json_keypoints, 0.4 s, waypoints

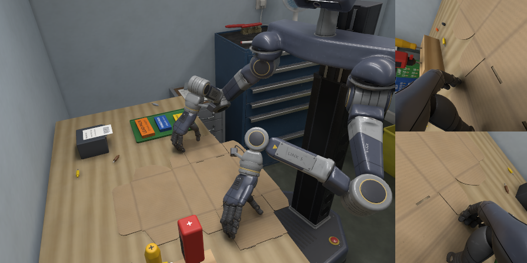R 442 -242 822, -20 -1 -98, 98 3 -20, 64, tips 15 7 124, 21 85 126, 4 86 125, -12 87 122, -27 89 109. L 522 175 819, -5 43 -90, -100 3 7, 96, tips 15 12 123, 21 -103 125, 4 -106 125, -13 -107 122, -28 -104 102. Base. Camera 902 572 1480, -44 -72 -54, -83 55 -6
{"right": {"points": [465.2, -241.4, 940.0, 400.5, -243.7, 830.6, 482.6, -240.8, 814.1], "thumb": [14.9, 6.9, 124.3], "index": [21.4, 85.1, 125.7], "middle": [4.0, 86.4, 125.1], "ring": [-12.4, 87.2, 121.7], "little": [-27.3, 88.9, 109.2]}, "left": {"points": [527.9, 123.5, 927.1, 464.3, 176.6, 822.7, 580.0, 173.0, 814.8], "thumb": [15.0, 12.1, 123.0], "index": [21.4, -102.7, 125.2], "middle": [4.0, -106.2, 125.3], "ring": [-12.5, -106.9, 121.5], "little": [-28.1, -104.4, 102.2]}, "base": [0.0, 0.0, 0.000]}

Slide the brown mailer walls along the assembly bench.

{"right": {"points": [452.4, -238.4, 938.1, 386.5, -240.8, 829.6, 467.7, -237.8, 812.1], "thumb": [14.6, 6.7, 124.0], "index": [21.8, 84.7, 126.1], "middle": [4.0, 86.3, 125.0], "ring": [-12.5, 87.0, 121.7], "little": [-27.1, 89.4, 108.9]}, "left": {"points": [483.1, 134.0, 926.4, 418.3, 187.3, 822.9, 533.9, 184.0, 813.8], "thumb": [15.0, 12.0, 123.1], "index": [20.9, -106.3, 124.2]}, "base": [0.1, 0.0, 0.000]}
